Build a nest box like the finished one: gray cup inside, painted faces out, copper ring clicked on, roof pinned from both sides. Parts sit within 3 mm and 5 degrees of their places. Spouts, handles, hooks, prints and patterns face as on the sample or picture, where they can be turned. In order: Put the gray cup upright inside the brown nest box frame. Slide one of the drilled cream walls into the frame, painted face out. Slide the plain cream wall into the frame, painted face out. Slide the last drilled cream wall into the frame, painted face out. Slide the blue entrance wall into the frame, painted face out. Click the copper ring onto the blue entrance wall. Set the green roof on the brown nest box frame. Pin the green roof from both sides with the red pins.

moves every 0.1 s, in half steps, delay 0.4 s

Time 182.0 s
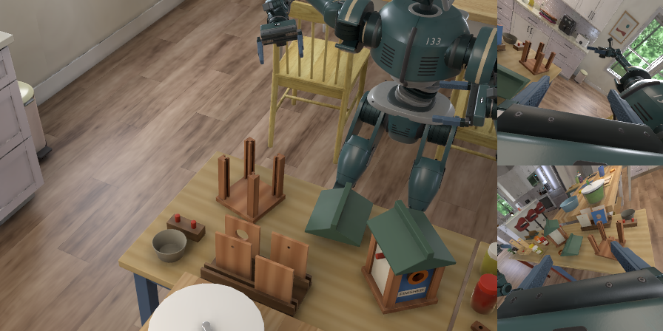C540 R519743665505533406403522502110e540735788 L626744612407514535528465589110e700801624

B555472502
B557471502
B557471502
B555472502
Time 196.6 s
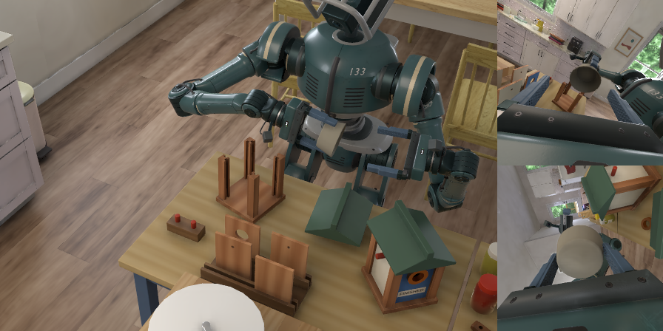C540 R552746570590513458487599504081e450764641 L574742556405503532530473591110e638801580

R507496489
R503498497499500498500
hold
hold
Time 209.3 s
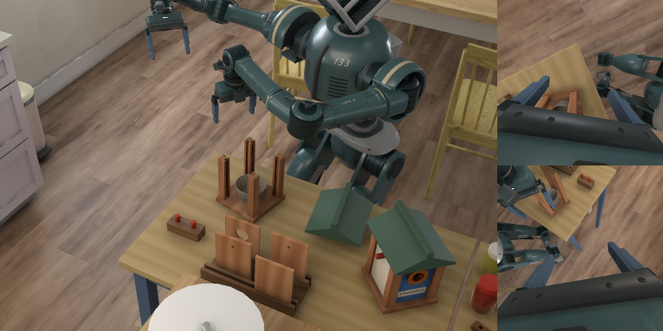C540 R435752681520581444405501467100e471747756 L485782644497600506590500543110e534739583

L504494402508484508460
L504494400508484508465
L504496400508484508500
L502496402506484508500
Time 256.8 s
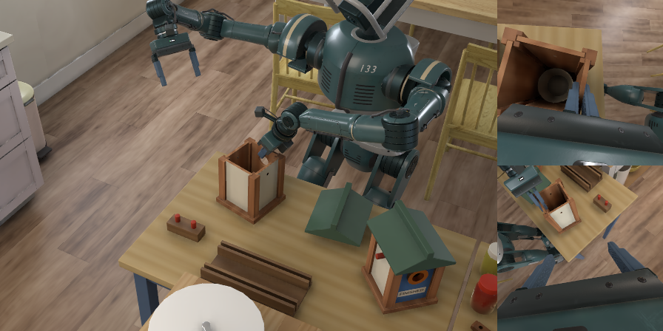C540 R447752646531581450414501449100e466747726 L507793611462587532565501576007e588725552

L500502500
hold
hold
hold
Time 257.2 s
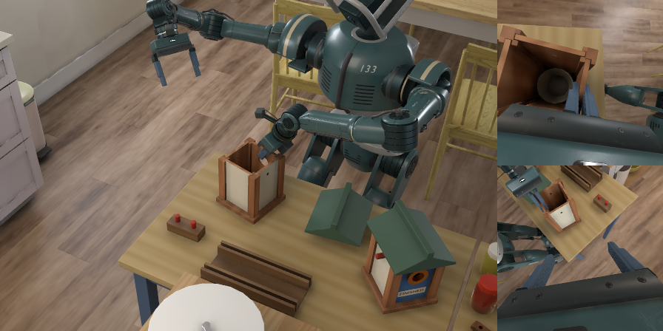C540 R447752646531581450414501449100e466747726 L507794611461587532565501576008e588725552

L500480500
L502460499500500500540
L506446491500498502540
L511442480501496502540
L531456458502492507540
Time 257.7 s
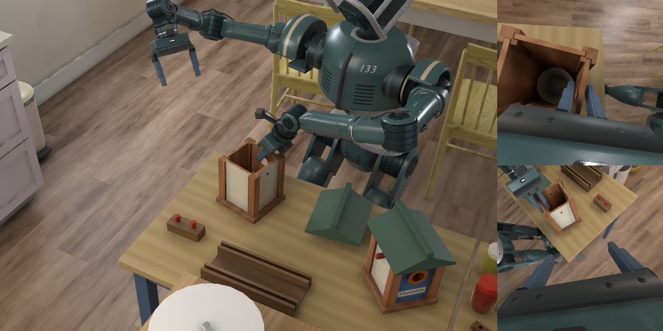C540 R447752646531581450414501449100e466747726 L507794611462587532565501576022e588725552

L552472439506488510532
L570488435507486512500e614504467
L577498439505486512500
L580504444505486512500
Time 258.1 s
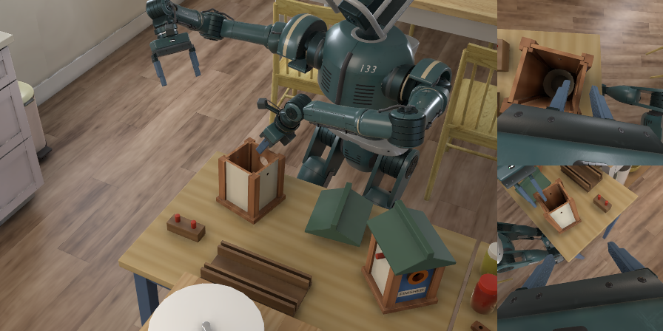C540 R447752646531581450414501449100e466747726 L509783609460586531563501577042e592721551

L583508449505486512500
L584512451506486510500
L586514453506486510500e633532521
L587516456505486512500
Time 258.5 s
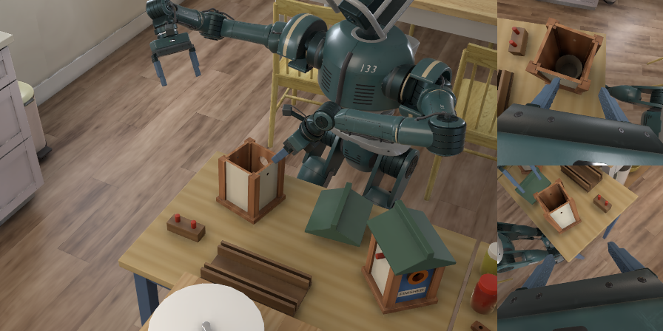C540 R447752646531581450414501449100e466747726 L523779595450581530555503584074e616721544

L587516458505484512500
L588520460507484512500
L588522462508486510500
L589522467506486510500
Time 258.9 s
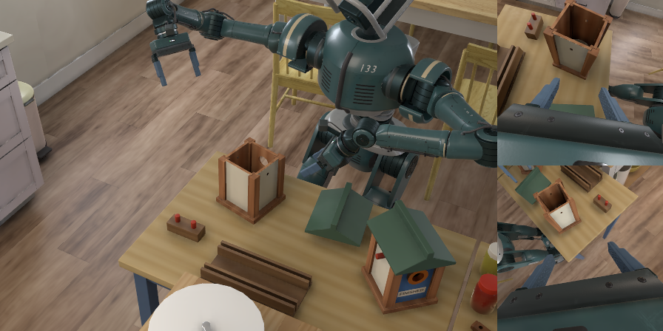C540 R447752646531581450414501449100e466747726 L542782584440575527545504589074e646729545

L590524471505486512500
L591528475505486512500
L590532479504486509500e569526620
L586542486502490507500e552530614
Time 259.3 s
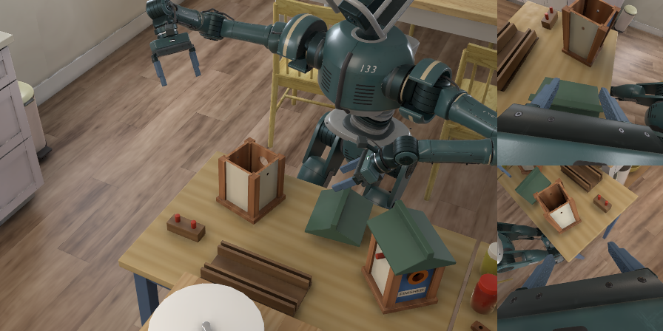C540 R447752646531581450414501449100e466747726 L562786575430567523534503594074e675739560

L578554493502494507500e533522593
L554568489e514514545
L530576481500498500500e496504493
L511562474e491486463
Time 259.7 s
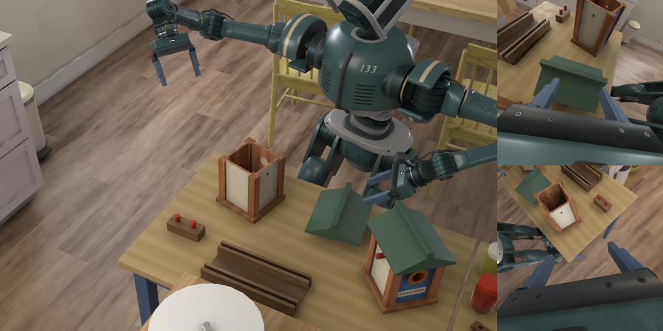C540 R447752646531581450414501449100e466747726 L583792569422561518523501597074e694746586

L504540474e489484460
L500518484
L500506494
hold
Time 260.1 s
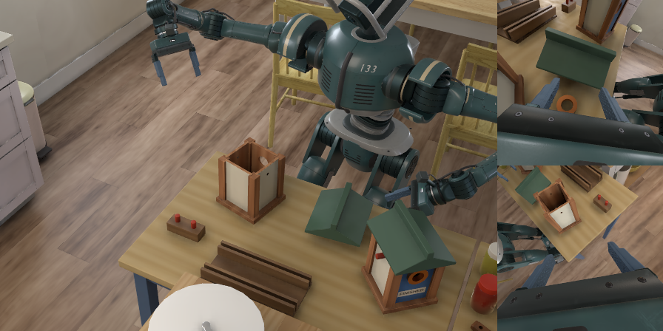C540 R447752646531581450414501449100e466747726 L595807567420558516520501598074e698749597

hold
L500514500e495492486
L498532500e490490473
L498544500e484492463
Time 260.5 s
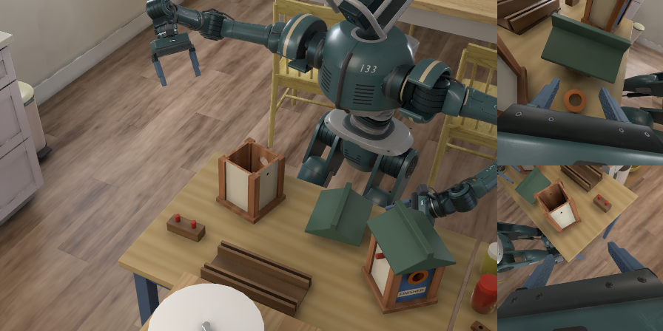C540 R447752646531581450414501449100e466747726 L596812563420558516520501598074e696747591

L500548498e481494460
L502540499
L500526498
L500512500
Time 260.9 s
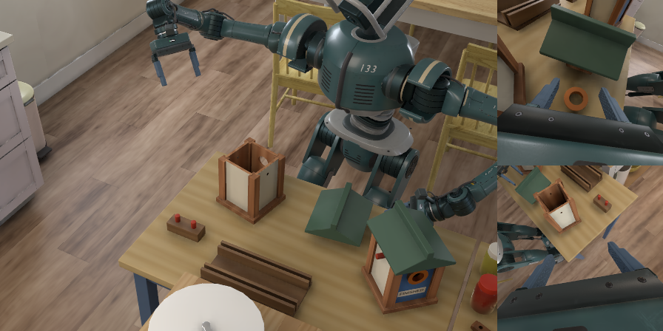C540 R447752646531581450414501449100e466747726 L595817563420558516520501598074e695746588

hold
L500500500
L500500500500500500460
L500500500500500500460
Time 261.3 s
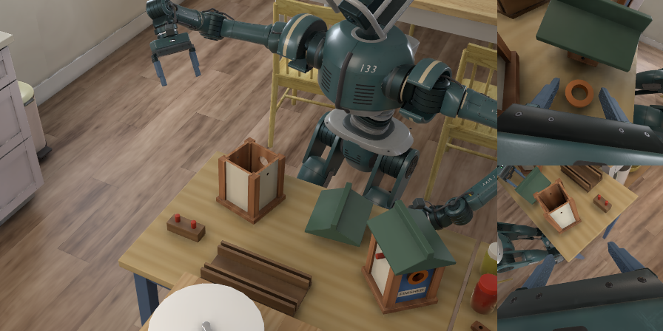C540 R447752646531581450414501449100e466747726 L596824563420558516520501598074e692746582

L500500500500500500460
L500500500500500500460
L500500500500500500460
L500500500500500500490
L500500500500500500490
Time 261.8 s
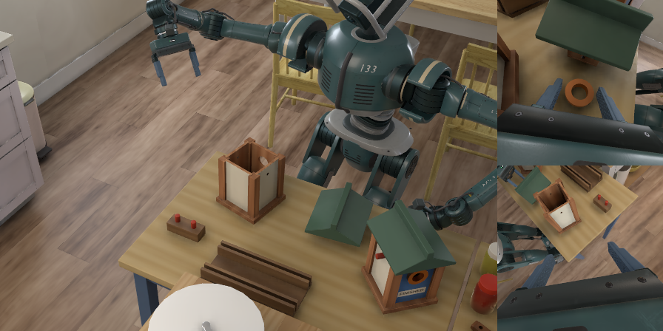C540 R447752646531581450414501449100e466747726 L596825563420558516520501598060e692746581

L500500500500500500490
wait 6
L498498500
hold
L498500501
hold
L500500500
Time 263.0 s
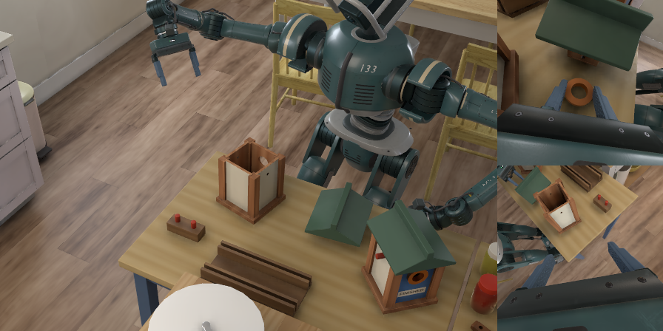C540 R447752646531581450414501449100e466747726 L596825563420558516520501598048e692746581

R502500499500500500460 L500496500500502500500
R512508484502498500460 L501478502e506488508
R525516467503494503460 L501458511500506498500e511480515
R540524446503492503460 L504438524498516493500
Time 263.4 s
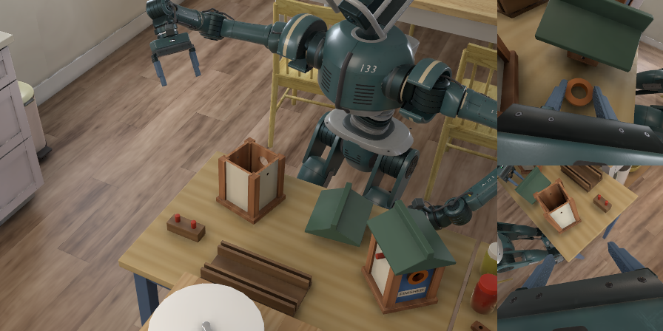C540 R447752646531581450414501449100e466747726 L595825563420558516520501598048e692746581

R552530431505490505460 L505426536496526491500
R560534426505488505461 L505428538495532488500
R560534424505488505500 L501434535493534488500
R559532422505488505500 L500440533493534488500
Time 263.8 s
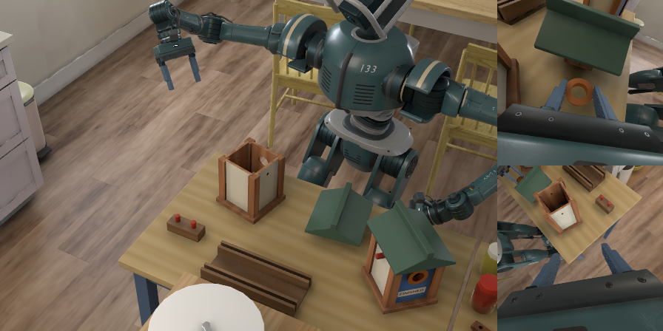C540 R451755641531582452416500446073e465749723 L596818565422559519524501597048e693744583

R559532422505488503500 L496442532493534488500
R561532422507488504500 L492442531493534488500
R560532424507488506500 L488444530491534487500
R558534424505488505500 L484446529490532489500
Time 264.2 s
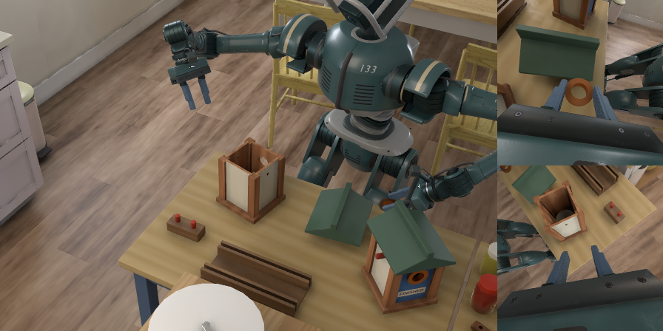C540 R464762624532585458421500439037e461756710 L596802573434568533547502589048e695740588

R558534424505488505500 L478448530490532489500
R556536425505488505500 L472452530490534489500
R552538431505488503500 L466456529490534491500
R540534448503492503500 L462462528488532491500
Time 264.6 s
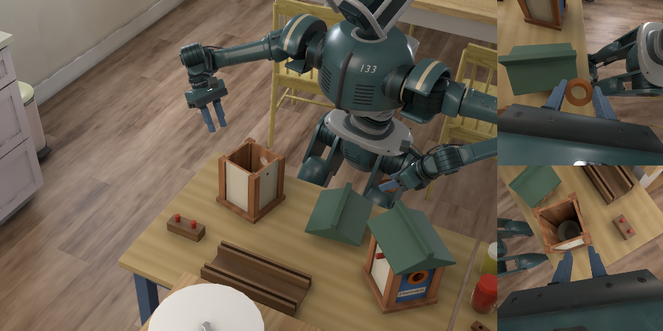C540 R477769606532588466427500431030e460761690 L594789579451576543568502573048e693740582

R524526469501494502500 L458466529488532491500e413482420
R510514486 L452472527487532493500e401476426
L448480526485532494500e395472435
R500502500 L448486528483530494500
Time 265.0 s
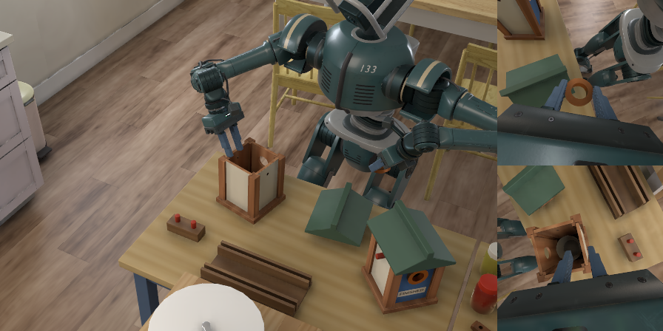C540 R490778590532591473434501425030e463764672 L587778586469583546584501554048e682740566

L446490528483530496500
L444496527482530498500
L441500529482530500500
L443504529479530501500e388466493
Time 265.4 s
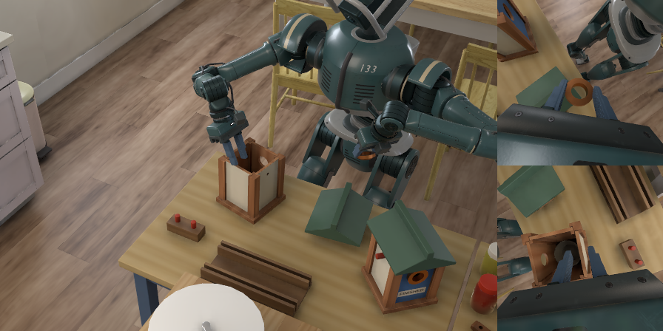C540 R492780588532591474435501424030e465765668 L576773592485589542595501531048e659735550

L443508529478528505500
L441510529478528507500
L443514529477526509500
L443516529477524511500
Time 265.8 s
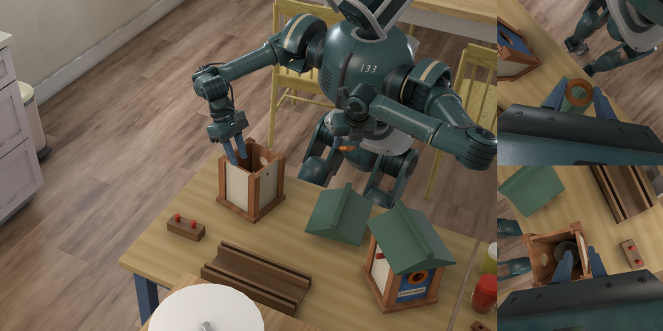C540 R492781588532591474435501424030e465765668 L564772598496595531600501508048e633729542

L443518529476524513500
L443522529476522515500
L443524529477520519500
L443526529476520521500
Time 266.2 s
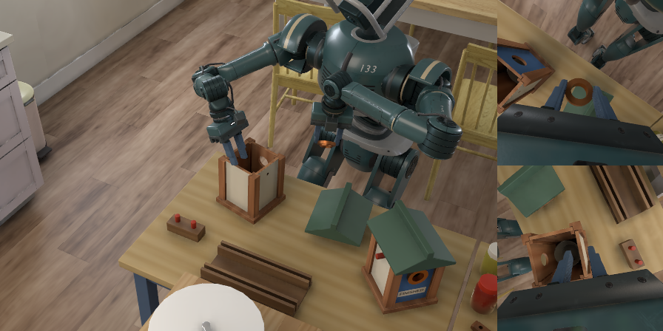C540 R492781588532591474435501424030e465765668 L551775605496599514599506487048e610723545

L444528527476518521500e436484540
L444532525478518521500
L445536521478516523500
L447540516479516526500
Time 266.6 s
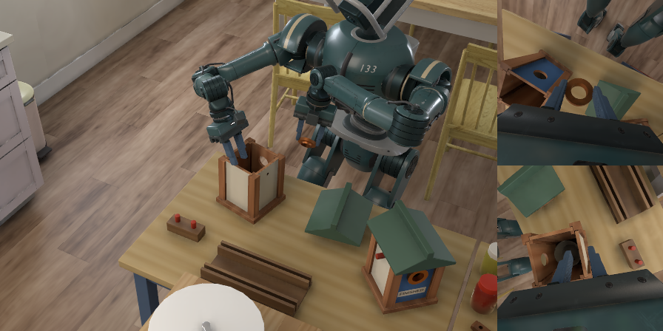C540 R492781588532591474435501424030e465765668 L538780612485599497594514468048e592720551

L448542510479514526500
L451546500479514526500
L454544493481512526500
L467534490486510521500
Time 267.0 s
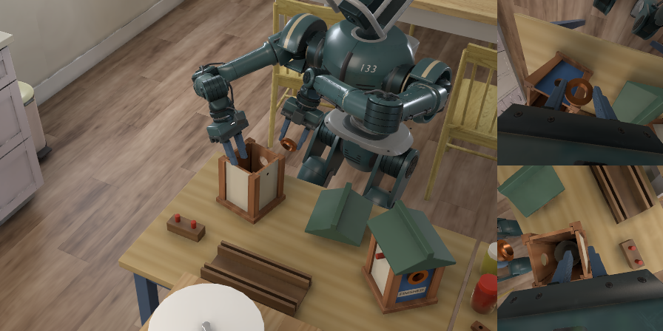C540 R492781588532591474435501424030e465765668 L524789618464592482584523451048e576718562

L480522491490506514500
L491512494
hold
hold
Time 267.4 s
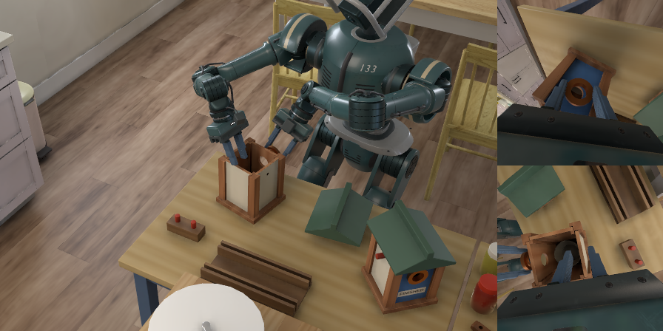C540 R492781588532591474435501424030e465765668 L515797617448581474575529441048e570722567

hold
hold
R500514500 L499498498
R500532500 L497498497500500502500
R500548500 L495500497
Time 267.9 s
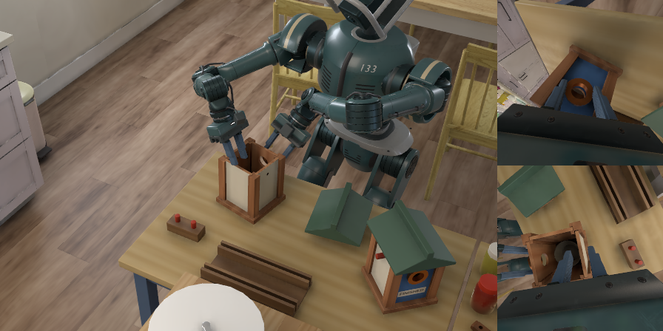C540 R492781588532591474435501424030e465765668 L513799616444578473573531439048e568724568

R500556500500502500500 L495500497
R500558500 L497500497500500502500
R500552500 L497498497
R500538500
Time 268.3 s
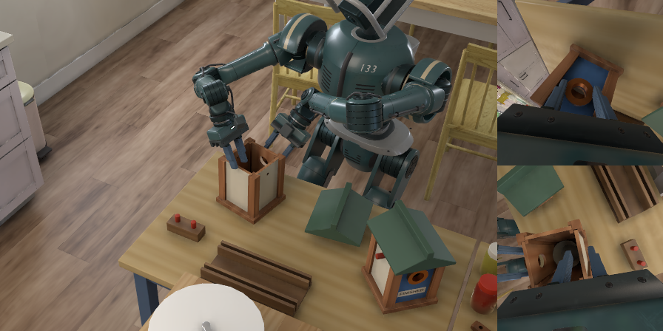C540 R492785588532591474435501424030e465767669 L513799616443578473573531439048e568723568

R500524500
R500512500
hold
hold
